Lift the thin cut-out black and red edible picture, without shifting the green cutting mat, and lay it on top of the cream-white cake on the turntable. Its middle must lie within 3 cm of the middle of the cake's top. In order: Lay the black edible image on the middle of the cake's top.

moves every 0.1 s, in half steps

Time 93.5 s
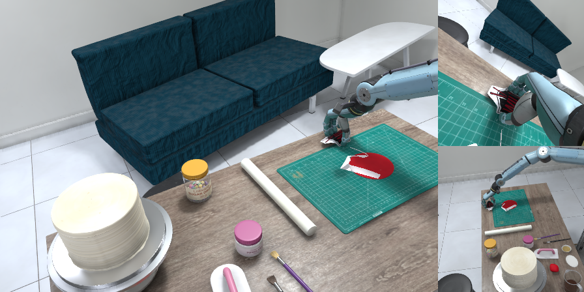C535 R578677499498600496456503590054t515511625i521580625m504579625r488581622l472579609e629582400

Rt500499500i500499500m500499500r500495500l500499500
Rt500503500i500496500m500499500r500493500l500496500
R499498498500500500500i500496500m500498500r500494500l500494500
Rr500496500
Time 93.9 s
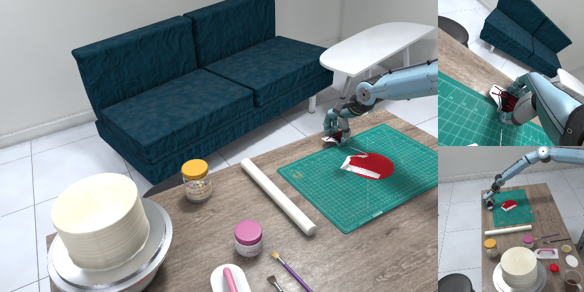C535 R578677499498600495456503590050t515512625i521576626m504578625r488574622l472575609e628582400

Rt500504500i500497500m500497500r500497500l500497500
R502500499500500500500t500505500i500497500r500497500
Rm500498500l500498500
Rt500505500i500497500m500498500r500497500l500497500
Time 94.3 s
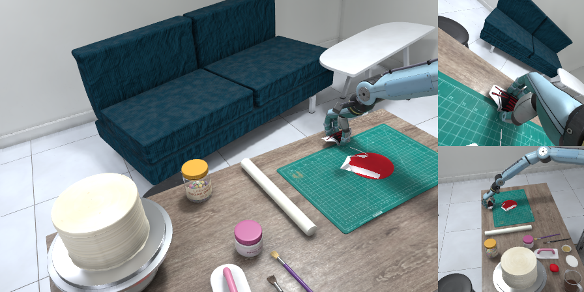C535 R578677499498600495456504590046t515513625i521573626m504575625r488571622l472573609e628582400

R499498498499500498500m500498500
Rt500504499m500498500r500497500l500497500
Rm500498500
Ri500499500m500498500r500497500l501497500
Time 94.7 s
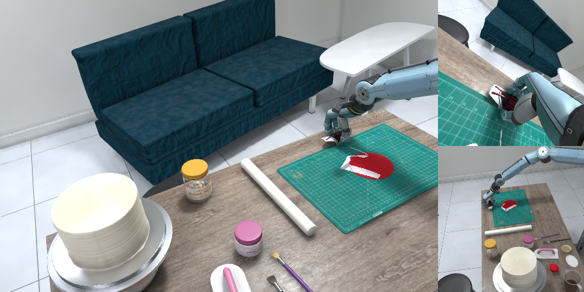C535 R578678499499600495456504590040t515517624i521571626m504572625r488567622l472568609e628582400

hold
hold
Ri500499500m500499500
Rl500501500
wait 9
R499492498
R499486498
R499474498
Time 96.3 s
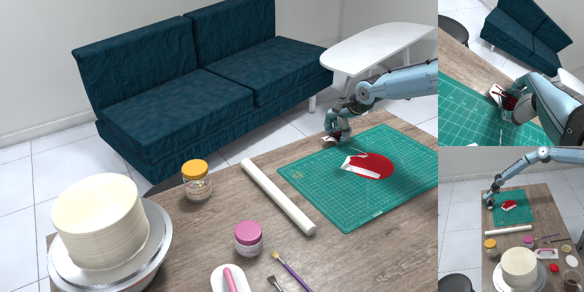C535 R578677499499600495456504590038t515518624i521570626m504571625r488566622l473568609e628582400

R501466498
R501456498
R501448498
R499444498
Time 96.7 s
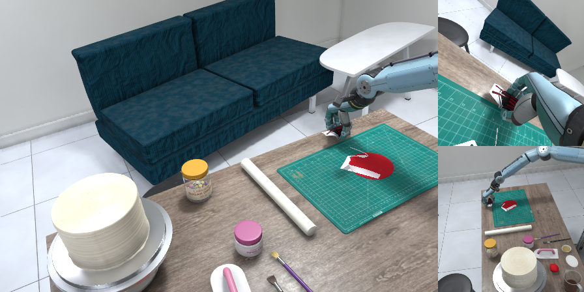C535 R578671499499600495456504590038t515518624i521570626m504571625r488566622l473568609e629577400

R498448499
R498454499
R499462496
hold
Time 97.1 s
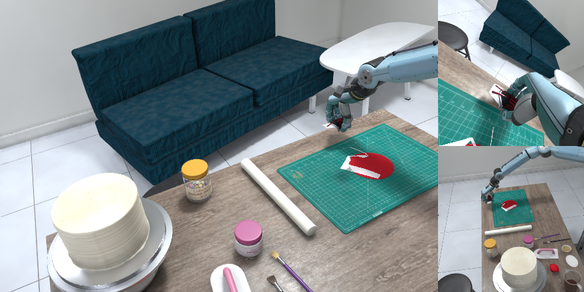C535 R578664499499600495456504590038t515518624i521570626m504571625r488566622l473568609e630572400

R499484498
hold
hold
R499496498
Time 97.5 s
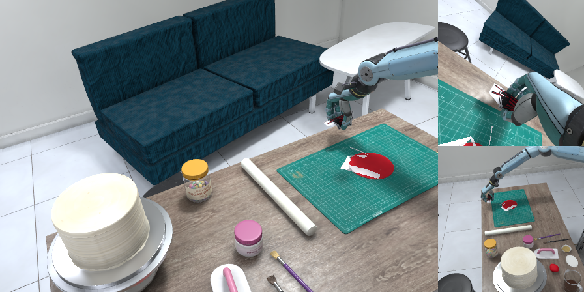C535 R578663499499600495456504590038t515518624i521570626m504571625r488566622l473568609e630571399

hold
R499496496
R491490490
R481480485
R468468474
R455458465
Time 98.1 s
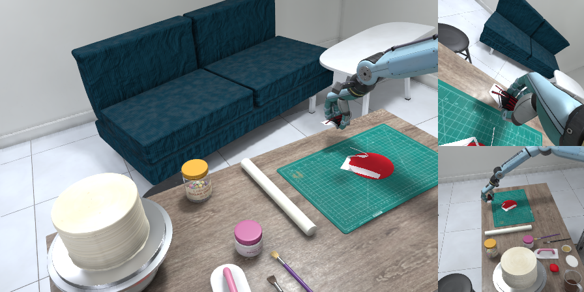C535 R576661498499600495456504590038t515518624i521570626m504571625r488566622l473568609e629567399

R441448454
R431438447501498502500e471418485
R418428436e463408479
R405420429t500501500e453400472
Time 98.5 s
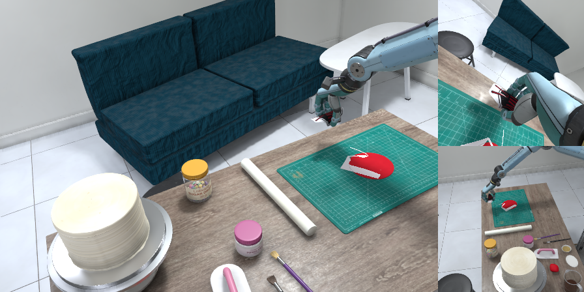C535 R565652490498600495456504590038t515518624i521570626m504571625r488566622l473568609e624555397

R399414422e441396467
R396412419500498500500e435398462
R398412418e434402456
R397412421500498500500e433410454
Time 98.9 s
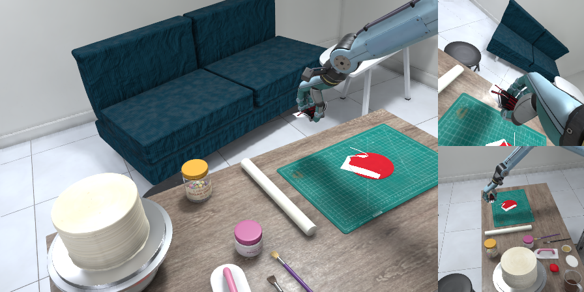C535 R549639478498600495455504589038t515518624i521570626m504571625r488566622l473568609e614538391

R397412421e432416451
R394412420502498499500e440424450
R394414420e440430448
R394416418
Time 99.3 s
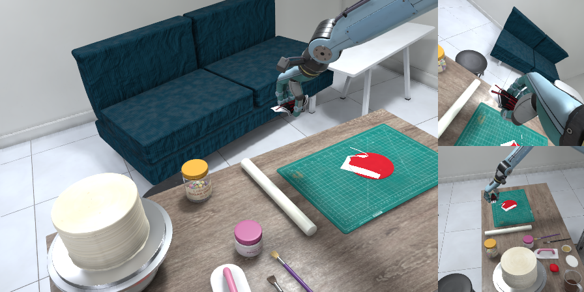C535 R534627468498600496454503589038t515518624i521570626m504571625r488566622l473568609e604525383

R391422416501498502500
R389430415
R386438412501498502500
R383442410
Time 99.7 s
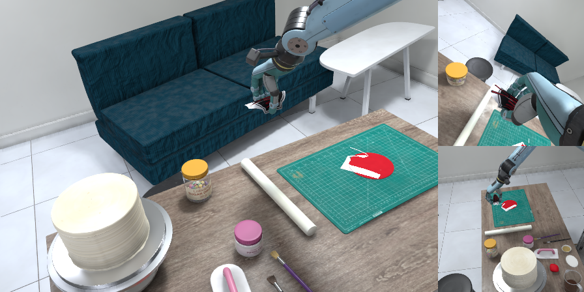C535 R515614453498600496454502589038t515518624i521570626m504571625r488566622l473568609e593517375

R381450409500498500500e433474452
R381456409502498499500e432482457
R378466407
R378470407502498501500
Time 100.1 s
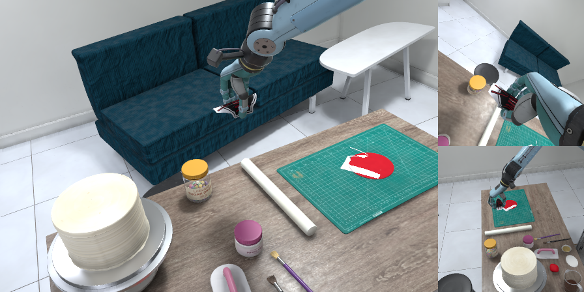C535 R495607439498600497453502588038t515518624i521570626m504571625r488566622l473568609e582513368

R378478405
R376486406501496502500
R375492404
R376496406e419524464
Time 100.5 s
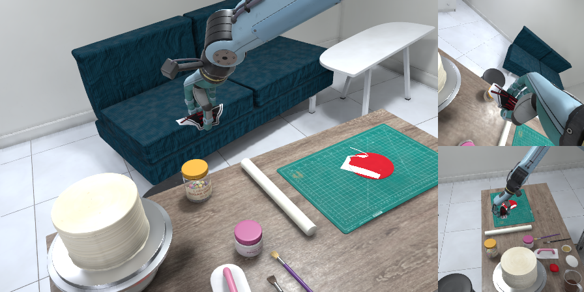C535 R478605426497600497452501587038t515518624i521570626m504571625r488566622l473568609e570514361

R375496404502498499500e419530464
R378498405
R377500404502498501500
R378502405
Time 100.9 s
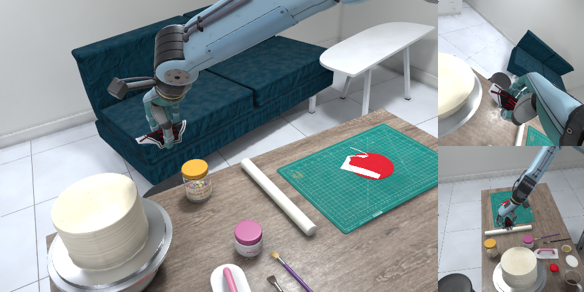C535 R456605410497600498451501587038t515518624i521570626m504571625r488566622l473568609e556519355

R378508405
R378514407
R386524414e414572460
R399532420e421576462
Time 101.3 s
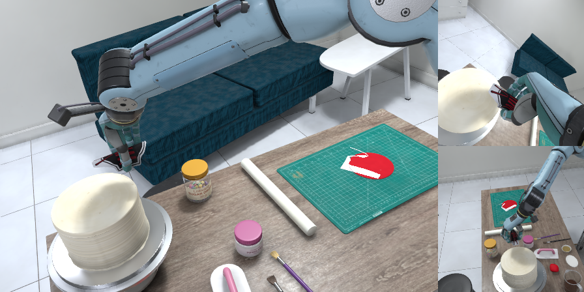C535 R436607396497600498450500587038t515518624i521570626m504571625r488566622l473568609e542528348

R417542434
R433548448
R454548463
R470546475
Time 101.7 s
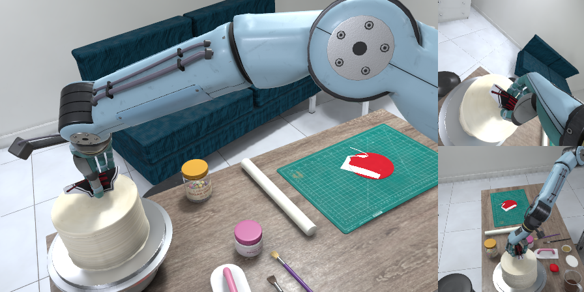C535 R424615387497600498450500587038t515518624i521570626m504571625r488566622l473568609e532539343

R486534485
R493522490
R499510496
hold
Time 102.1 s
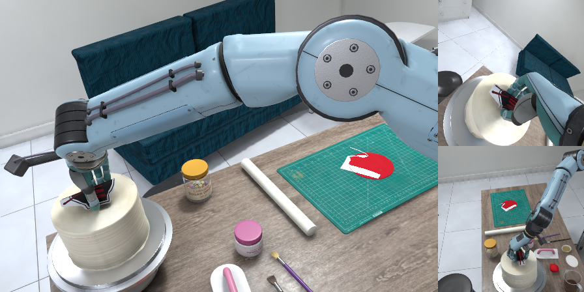C535 R421619385497600498450500587038t515518624i521570626m504571625r488566622l473568609e530543342

hold
R502498499
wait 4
R504496499
hold
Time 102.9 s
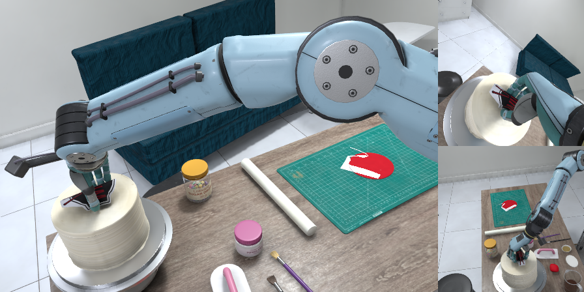C535 R421620385497600498450500587038t515518624i521570626m504571625r488566622l473568609e530543342

hold
R504498499
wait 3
Rt500499500i500506500m500505500r500510500l500510500
Rt500496500i500510500m500508500l500514500
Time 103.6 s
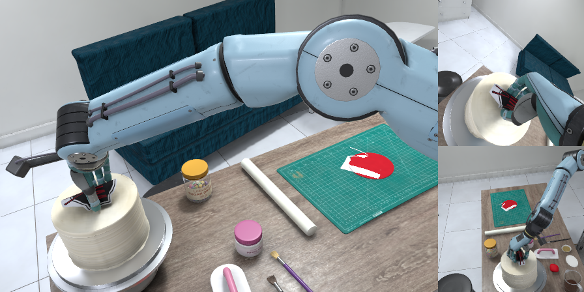C535 R422620385497600498450500587039t515518624i521571626m504572625r488568622l473571609e530543342

Rt500492500i500512500m500511500r500515500l500512500
Rt500490500i500511500m500511500r500512500l500510500
Rt500489500i500511500m500511500r500514500l500509500
Rt500489500i500511500m500511500r500513500l500509499
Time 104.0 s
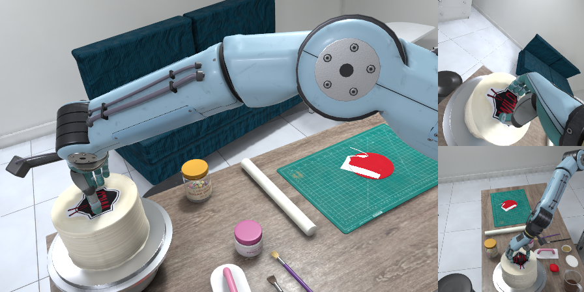C535 R422620385497600498450500587064t515508624i521586626m504586625r488585622l472587609e530543342

Rt500489500i500511500m500511500r500512500l500508497
Rl500507497
hold
Rm500501500
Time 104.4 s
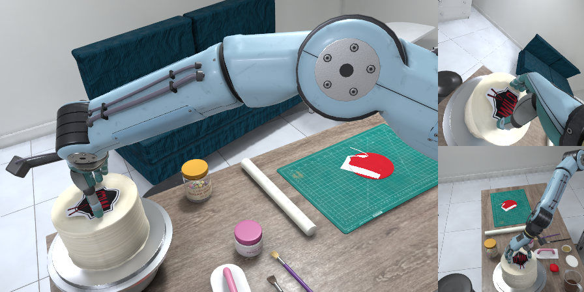C535 R422620385497600498450500587085t515497624i521597626m504597625r488597622l473594608e530543342

R502492499
R502486499
R504474499
R504462499
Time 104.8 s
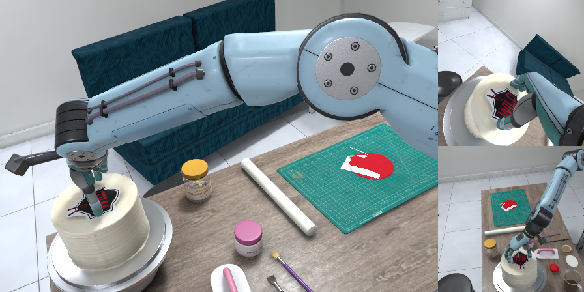C535 R422619385497600498450500587086t515497624i521597626m504597625r488597622l473595607e530542342

R509446495
R515430494
R524418489
R533408484
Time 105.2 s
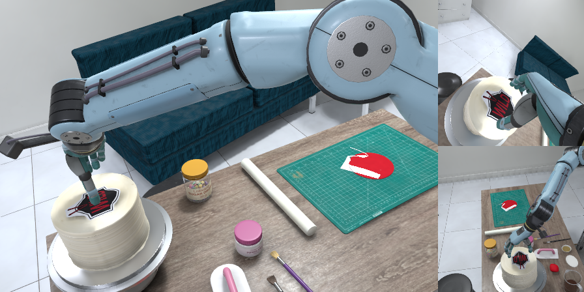C535 R423609384496600498450500587086t515497624i521597626m504597625r488597622l473595607e533536342

R542412480e545426498
R545420477
R544436477
R538450481
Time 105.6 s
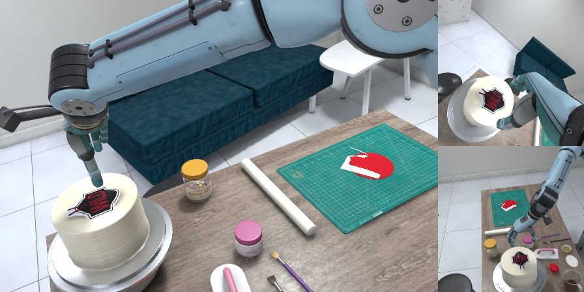C535 R429598382496600498450500587086t515497624i521597626m504597625r488597622l473595607e540525341

R529464486
hold
hold
hold
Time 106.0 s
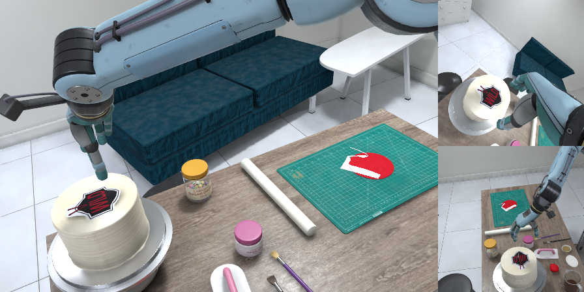C535 R433592380496600498450500587086t515497624i521597626m504597625r488597622l473595607e543520340

hold
hold
hold
hold
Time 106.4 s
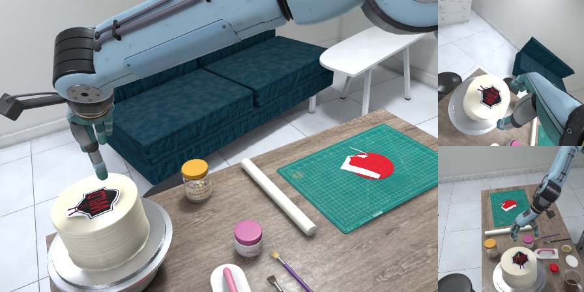C535 R433592380497600498450500587086t515497624i521597626m504597625r488597622l473595607e543520340

hold
hold
hold
hold
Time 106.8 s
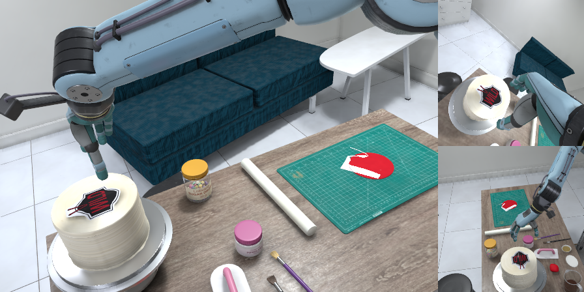C535 R433592380497600498450500587086t515497624i521597626m504597625r488597622l473595607e543520340

done
